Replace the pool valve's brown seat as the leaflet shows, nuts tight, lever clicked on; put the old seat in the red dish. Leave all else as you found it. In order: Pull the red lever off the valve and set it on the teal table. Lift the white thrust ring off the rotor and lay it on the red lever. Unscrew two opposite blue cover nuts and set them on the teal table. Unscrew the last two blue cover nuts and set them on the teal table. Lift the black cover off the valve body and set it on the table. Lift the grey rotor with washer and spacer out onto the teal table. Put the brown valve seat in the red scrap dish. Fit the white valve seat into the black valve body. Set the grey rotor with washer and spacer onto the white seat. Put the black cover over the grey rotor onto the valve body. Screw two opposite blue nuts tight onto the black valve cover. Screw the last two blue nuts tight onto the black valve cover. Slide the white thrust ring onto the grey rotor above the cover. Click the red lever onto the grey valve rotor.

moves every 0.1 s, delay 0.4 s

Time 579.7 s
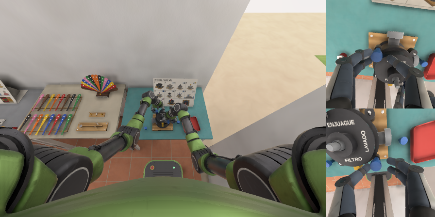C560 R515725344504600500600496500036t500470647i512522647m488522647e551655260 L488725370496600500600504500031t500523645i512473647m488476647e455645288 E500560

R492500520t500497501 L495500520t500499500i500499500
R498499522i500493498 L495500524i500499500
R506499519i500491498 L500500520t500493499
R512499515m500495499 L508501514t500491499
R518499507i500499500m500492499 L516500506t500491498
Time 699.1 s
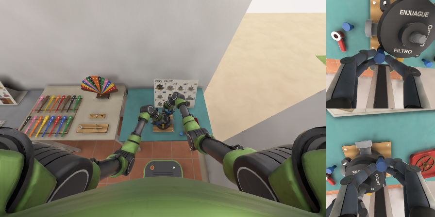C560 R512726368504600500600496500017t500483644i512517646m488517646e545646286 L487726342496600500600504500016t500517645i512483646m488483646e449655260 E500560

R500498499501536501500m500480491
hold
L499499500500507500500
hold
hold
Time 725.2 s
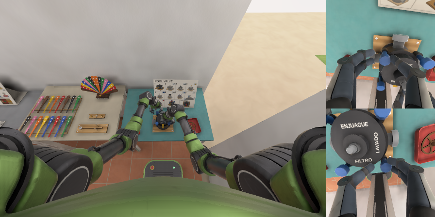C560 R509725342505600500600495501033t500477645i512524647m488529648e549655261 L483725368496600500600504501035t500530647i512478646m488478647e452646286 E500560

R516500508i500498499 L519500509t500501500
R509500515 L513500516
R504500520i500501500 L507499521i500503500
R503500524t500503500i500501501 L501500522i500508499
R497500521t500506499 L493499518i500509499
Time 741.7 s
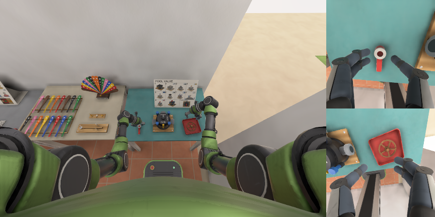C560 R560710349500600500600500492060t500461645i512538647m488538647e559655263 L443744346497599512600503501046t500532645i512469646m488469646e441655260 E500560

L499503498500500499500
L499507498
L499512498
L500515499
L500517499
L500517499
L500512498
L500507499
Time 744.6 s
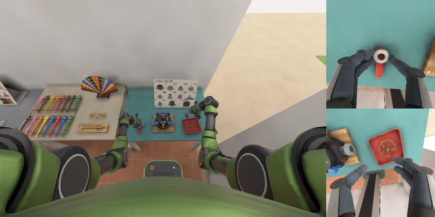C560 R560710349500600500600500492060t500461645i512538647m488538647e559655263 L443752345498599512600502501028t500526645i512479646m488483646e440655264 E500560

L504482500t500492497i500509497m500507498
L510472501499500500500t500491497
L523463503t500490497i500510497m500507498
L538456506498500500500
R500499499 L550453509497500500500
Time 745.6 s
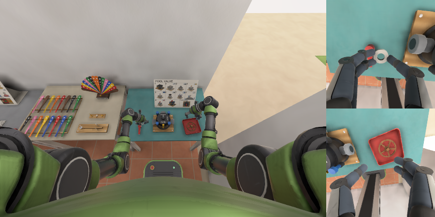C560 R560710349500600500600500492060t500461645i512538647m488538647e559655263 L454736348498600509600502501023t500522644i512480646m488484646e443656260 E500560

L563454510497500499500
L564456511496500499500
L561461510
L552468509497500500500
L538477506
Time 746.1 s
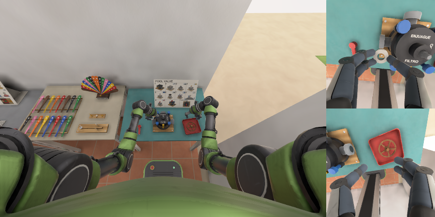C560 R560710349500600500600500492060t500461645i512538647m488538647e559655263 L478718352498600505600502501022t500522644i512480646m488484646e447655263 E500560

L522486503
hold
L502497499500500499500
hold
L499499499
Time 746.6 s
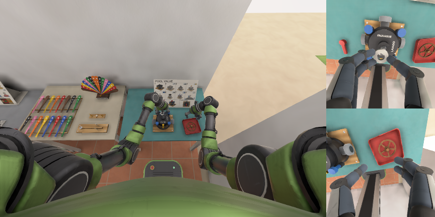C560 R559710349500600500600500492060t500461645i512538647m488538647e558655263 L498705355498600501600502501022t500522644i512480646m488484646e453652272 E500560

hold
hold
L499504496502500500500
L498508494505501501500
L498516494
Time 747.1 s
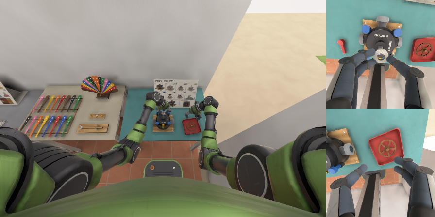C560 R560710349500600500600500492060t500461645i512538647m488538647e558655263 L500704356498600501600502501022t500522644i512480646m488484646e454652273 E500560

L498521496
L498525498
L499526499
L499523499
L500518499
L499514499t500487496
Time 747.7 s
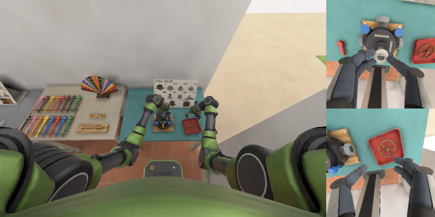C560 R560710349500600500600500492060t500461645i512538647m488538647e558655263 L500708355498600505600502500022t500522644i512480646m488484646e453653270 E500560

L499512498
L499511499
L500510499
L500508499
hold
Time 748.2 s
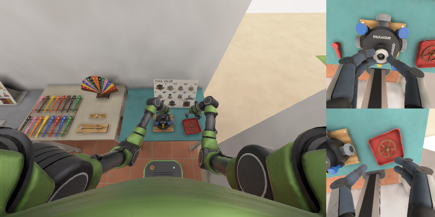C560 R559710349500600500600500492060t500461645i512538647m488538647e558655263 L500717354497600505600503500022t500522644i512480646m488484646e453653270 E500560

hold
hold
Lt500490497i500511496m500507498
L500502499500501500500t500497499i500504499m500502499
Lt500501500i500499500m500499500
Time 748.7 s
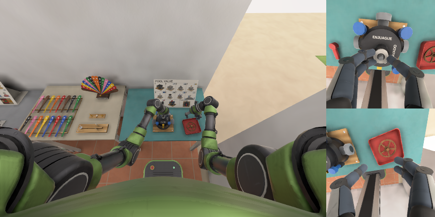C560 R560710349500600500600500492060t500461645i512538647m488538647e558655263 L500720355497600506600503500022t500522644i512481646m488485646e454653271 E500560

Lt500502500i500498500m500498500
Lt500503500i500496500m500496501
Lt500504500i500496500m500495501
L499497499t500508500i500491500m500484502
L499492499t500505501m500481502
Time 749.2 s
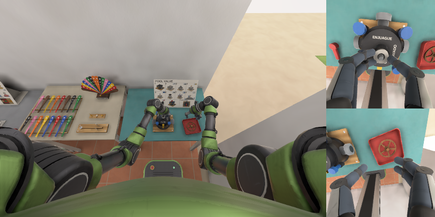C560 R560710349500600500600500492060t500461645i512538647m488538647e558655263 L500720355497600505600503500024t500524645i512480646m488484645e454652271 E500560

L499486499m500483502
L497481499m500495500
L487477497501500500500m500501500
L474477495t500501500
L456486492501500500500m500502500
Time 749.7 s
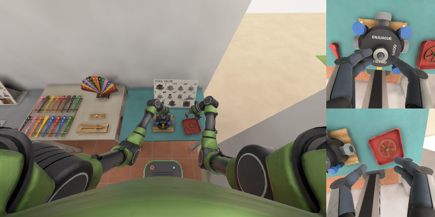C560 R559710349500600500600500492060t500461645i512538647m488538647e558655263 L500720355497600505600503499042t500531645i512472646m488473646e454652271 E500560

L443498490502500500500
L435514488
L434527488502499500500
L437537489
L441544490502499501500
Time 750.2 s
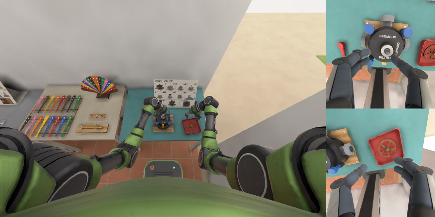C560 R559710349500600500600500492060t500461645i512538647m488538647e558655263 L494712354497600507600503499046t500532646i512469646m488468647e451654268 E500560

L444548490
L445550490502500501500
L445551490502500501500
L447550491
L454543492
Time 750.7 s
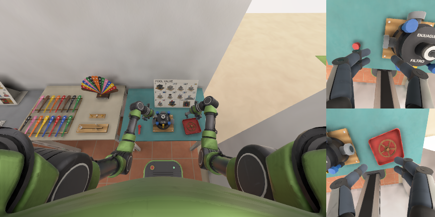C560 R560710349500600500600500492060t500461645i512538647m488538647e559655263 L470722350498600509600502500046t500532646i512469646m488469647e446656260 E500560

L463534493
L477522495501500501500
L488511496
hold
hold
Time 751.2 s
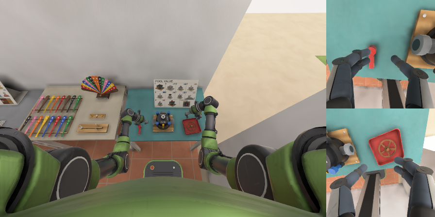C560 R560710349500600500600500492060t500461645i512538647m488538647e559655263 L449741347497599511600503500046t500532646i512469646m488469647e442655261 E500560

hold
hold
L500503500500499499500
L501508500
L501513500
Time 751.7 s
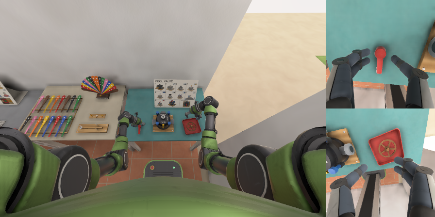C560 R560710349500600500600500492060t500461645i512538647m488538647e559655263 L443747346497599511600503500046t500532646i512469646m488469647e441655262 E500560

L501517500
L501519500
L500519499
L500514499
hold
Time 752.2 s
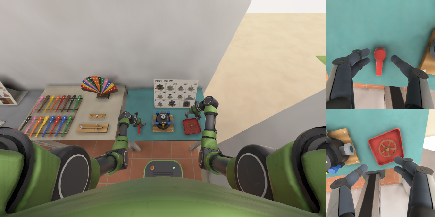C560 R560710349500600500600500492060t500461645i512538647m488538647e559655263 L443750346497599511600503501046t500532646i512469646m488469647e441655263 E500560

L500503499
hold
hold
hold
Lt500495500i500505500m500505500
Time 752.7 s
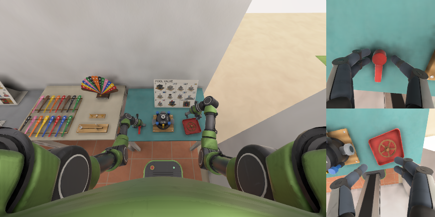C560 R560710349500600500600500492060t500461645i512538647m488538647e559655263 L443756346497599511600503501046t500532646i512469646m488469647e440654267 E500560

hold
Lt500495500m500505500
Lt500495500i500505500m500505500
Lt500495500i500504500m500505500
Lt500495500i500505500m500505500
Lt500495500i500504500m500505500
Lt500495500i500504500m500505500
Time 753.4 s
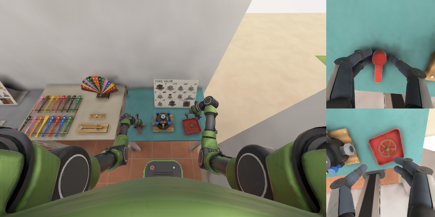C560 R560710349500600500600500492060t500461645i512538647m488538647e559655263 L443756346497599511600503501038t500528646i512474646m488473646e440654267 E500560

Lt500499500i500505500m500505500
Lt500493498i500505499m500505499
Lt500479490i500515494m500515494
Lt500466481i500524489m500525489
L500496499t500464479i500528487m500528486
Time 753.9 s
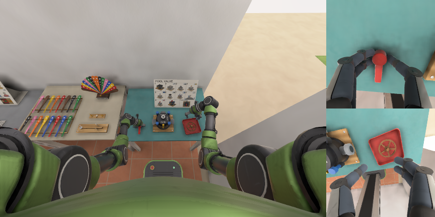C560 R560710349500600500600500492060t500461645i512538647m488538647e559655263 L443756346497599511600503501026t500522646i512479647m488479647e440654267 E500560

L500491500i500529487m500530486
L503481500t500467482
L507470501
L516459501
L525450503499500500500
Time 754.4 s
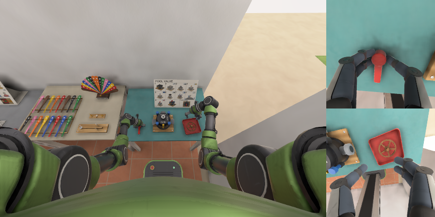C560 R560710349500600500600500492060t500461645i512538647m488538647e559655263 L443756346497599511600503501021t500518644i512480646m488480647e440654267 E500560

L533444504498500500500
L538440506
L541440506497501500500
L543441506
L547445507497501500500
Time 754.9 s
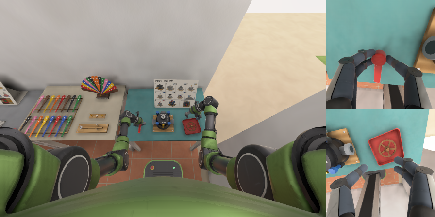C560 R560710349500600500600500492060t500461645i512538647m488538647e559655263 L447744347497599511600503501021t500518644i512480646m488480647e442655261 E500560

L552451508497501499500
L558458509497500499500
L562464509496501499500
L565469510496501500500
L566471510496501500500
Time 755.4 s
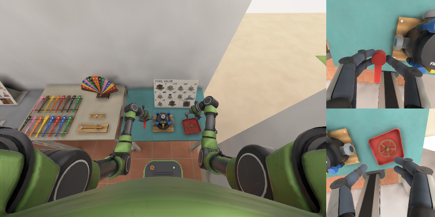C560 R560710349500600500600500492060t500461645i512538647m488538647e559655263 L463722349497600508600503500021t500518644i512480646m488480647e444656259 E500560

L561474509
L552478507497500499500
L537484505
L521490502
hold
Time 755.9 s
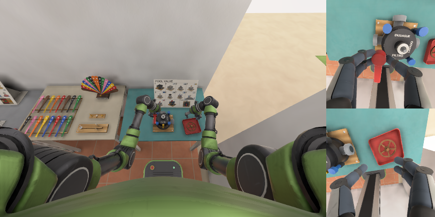C560 R560710349500600500600500492060t500461645i512538647m488538647e558655263 L486708353497600503600503499021t500518644i512480646m488480647e450654268 E500560

Lt500468483i500529486m500530485
hold
hold
hold
hold
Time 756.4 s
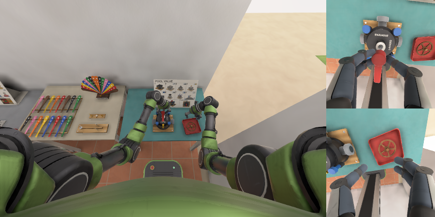C560 R559710349500600500600500492060t500461645i512538647m488538647e558655263 L500702355497600501600503499021t500518644i512480646m488480647e454651274 E500560

L499500500
hold
hold
L499499499
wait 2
L500503498500500503500
L500508498500499506500
L501515498
L500521498
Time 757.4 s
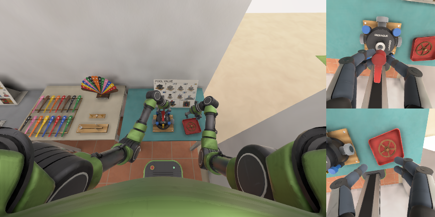C560 R560710349500600500600500492060t500461645i512538647m488538647e558655263 L500702356498600501600502499021t500518644i512481646m488480646e455651274 E500560

L500525498500500502500
L499527499
L499524499
L499519499
L500514499
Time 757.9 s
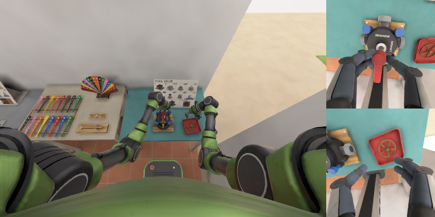C560 R559710349500600500600500492060t500461645i512538647m488538647e558655263 L500707356492600500600508500021t500518644i512481646m488480646e456651275 E500560

L500511498
L500507499
hold
L499501499
Lt500469484i500530485m500531484
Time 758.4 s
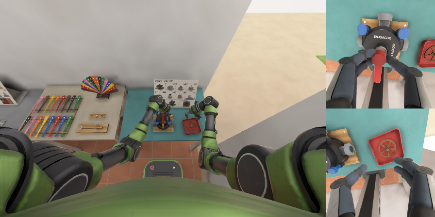C560 R560710349500600500600500492060t500461645i512538647m488538647e558655263 L500715355492600500600508500021t500518644i512481646m488480646e456651275 E500560

hold
hold
L499502499
L499506499
L500509499
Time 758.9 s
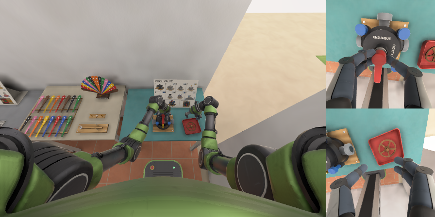C560 R559710349500600500600500492060t500461645i512538647m488538647e558655263 L500717356492600500600508500021t500518644i512481646m488481646e456651275 E500560

L500510499
L499513498
L499515498
L499515498t500466480i500527488m500528487
hold
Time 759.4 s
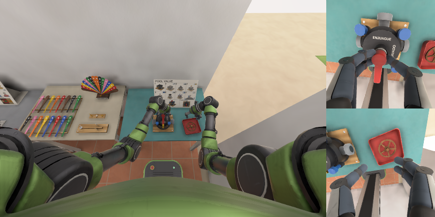C560 R560710349500600500600500492060t500461645i512538647m488538647e558655263 L501718356492600501600508500021t500519644i512481646m488481646e456651276 E500560

hold
hold
Lt500469483
hold
hold
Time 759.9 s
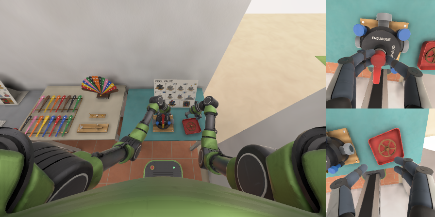C560 R560710350500600500600500492060t500461645i512538647m488538647e558655265 L501719357492600501600508500020t500516642i512480645m488479645e456651278 E500560

L497509498
L497504498
L498499498
L498496498
L498495498
hold
Lt500470484i500527489m500529489
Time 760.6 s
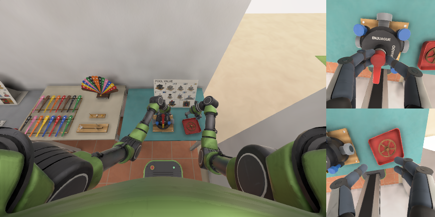C560 R559710349500600500600500492060t500461645i512538647m488538647e558655264 L501718357491600501600509500020t500517643i512480645m488479645e456651277 E500560

Lt500475488i500523491m500524491
Lt500472486i500525490m500526490
Lt500469483i500527489m500529488
Lt500474487i500522491m500523491
Lt500491497i500508498m500508498
